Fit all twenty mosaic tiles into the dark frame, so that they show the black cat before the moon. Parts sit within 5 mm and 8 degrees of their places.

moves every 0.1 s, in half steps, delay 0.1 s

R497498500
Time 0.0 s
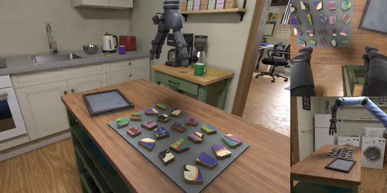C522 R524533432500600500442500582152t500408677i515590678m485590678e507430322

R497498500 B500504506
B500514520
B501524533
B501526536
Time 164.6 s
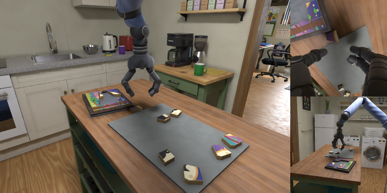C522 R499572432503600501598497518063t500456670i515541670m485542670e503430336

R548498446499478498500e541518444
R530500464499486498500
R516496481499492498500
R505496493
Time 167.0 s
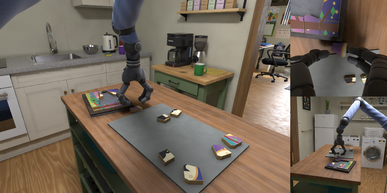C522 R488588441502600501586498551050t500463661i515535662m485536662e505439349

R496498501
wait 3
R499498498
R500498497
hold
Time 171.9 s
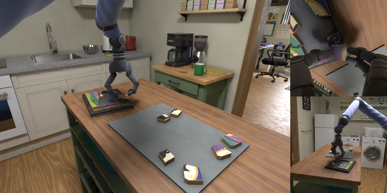C522 R470584459506600493600493498043t500465659i515531660m485531660e492445370

R419498572510568502500e480544554
R420500573508568501500e474548559
R423502570506568500500e470550560
R434502561503558500500
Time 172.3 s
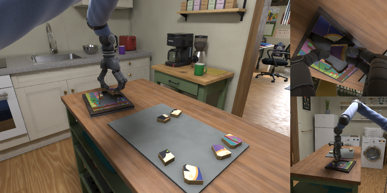C522 R453584475503600497586496448043t500465659i515531660m485531660e487454382

R448504547503544500500
R463504531503530500500
R477506519501520502500
R488506508
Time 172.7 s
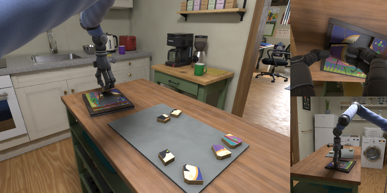C522 R442585486502600497562497422043t500465659i515531660m485531660e481461391

R496506501
R499504498502500499500
hold
R499500498
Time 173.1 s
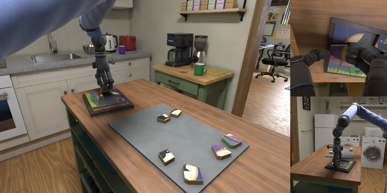C522 R440587487502600498559497419043t500465659i515531660m485531660e480463393

hold
R499498498
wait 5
R500498497
R503500497500498500500
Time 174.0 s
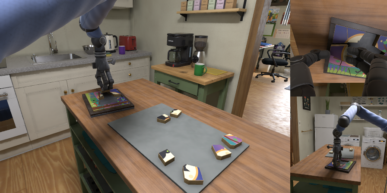C522 R440587487502600498559497419043t500465659i515531660m485531660e481463393

R502502499
R499506498
R497508500
R497510500
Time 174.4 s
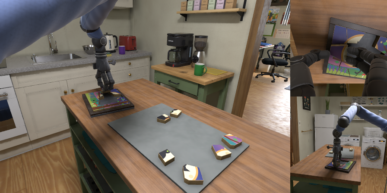C522 R441588487502600498560497420043t500465659i515531660m485531660e481464393

R499508498
R499508498
R500506500
R498506501
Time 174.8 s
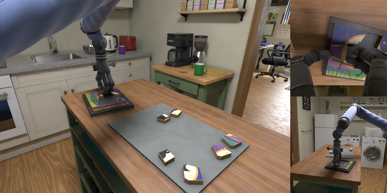C522 R441591487502600498560497420043t500465659i515531660m485531660e481465393

R497506500
R497506500t500502500m500498500
R499500498t500501500i500499500m500499500
R499496498t500499502i500501500m500501500
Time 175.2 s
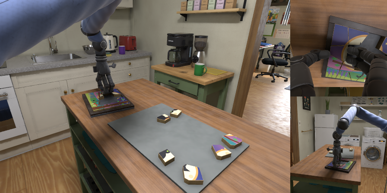C522 R441592487502600498560497420044t500465659i515531660m485532660e481466394

Rt500498503i500502500m500502500
Rt500497504i500503500m500503500
hold
hold
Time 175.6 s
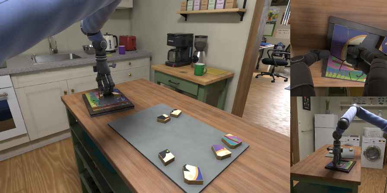C522 R441592487501600498560497420045t500465661i515533660m485533660e482466394

hold
R497494500t500497501
R499486498499502498500t500501498i500496500m500496500
R506478495500508500500t500502497i500498500m500499500
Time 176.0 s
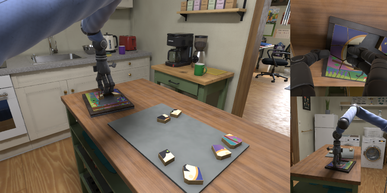C522 R441591487501600498560498420048t500463662i515534660m485534660e482466393

R517472489500516500500t500504496i500497499m500498499
R533472477500530500500t500499499i500499500m500499500
R547478468500544500500t500500499i500498500m500498500
R569486457500560500500t500502500i500499500
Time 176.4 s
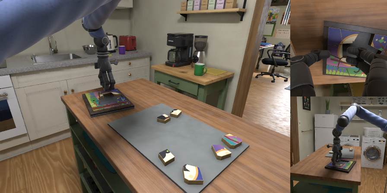C522 R445587484501600498549498413043t500466659i515531660m485532660e485464390

R582492448500572500500t500504500e572518449
R587496445498576501500t500506499i500498499m500498499e561498443
R585498446498576501500t500501500i500500501m500499500e554494441
R585496446500580500500i500501500e562508440
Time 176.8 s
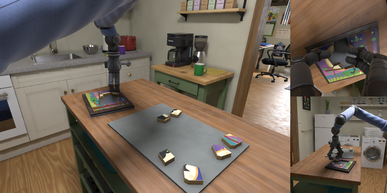C522 R462585474500600498500498400038t500469658i515530660m485530660e500465378

R587498447499578498500m500501501e566524439
R588500446497578500500e552504438
R587500447498578501500e543496437
R585494446500578500500e548508436
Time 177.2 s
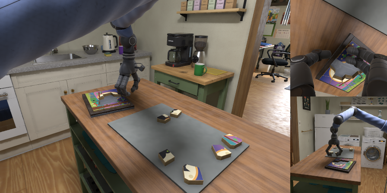C522 R482585462498600498444497417039t500468659i515531660m485530660e513466363

R587498445500580500500e555524432
R587500447500578500500e545516436
R588498446499578498500e531496437
R584496447499576498500e531502437
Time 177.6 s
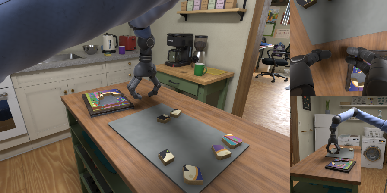C522 R501585450497600500407497464039t500468659i515531660m485530660e524468347

R582496448500578500500e538520436
R585502446498578501500e539530438
R584504447498574501500i500499500e535528439
R572506455499566498500e518506453
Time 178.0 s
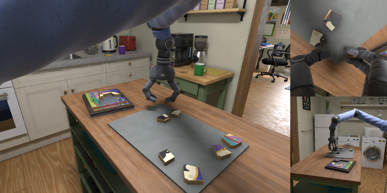C522 R520585439497600501402497522040t500468659i515531660m485530660e532470332

R555508466499552498500e508494467
R536508477499536498500e509504479
R522510486499522498500e510514487
R510510494502510499500
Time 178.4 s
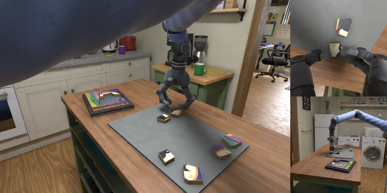C522 R533587431497600501419497559039t500468658i515530660m485530660e535470324

R502506499
R494502500
R494500500
hold
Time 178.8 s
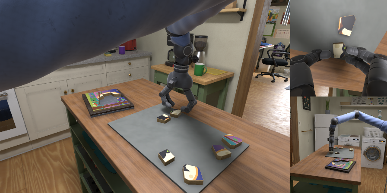C522 R535590430498600502422497562039t500468658i515530660m485530660e536472322

R498498501
hold
hold
R497504503
